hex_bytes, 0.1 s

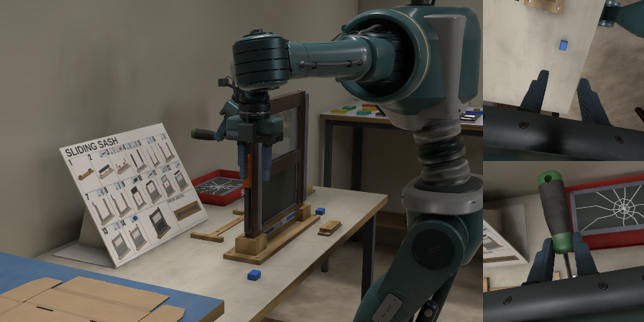R -61 342 1921, -49 84 21, 37 -1 93, 25. L 28 325 1359, 0 100 -1, 89 -1 -45, 40. Base. Camera 558, 0 21 98, 100 0 0

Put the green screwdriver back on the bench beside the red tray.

84576A8EA800800800FFF800800800800800800A2C800800800
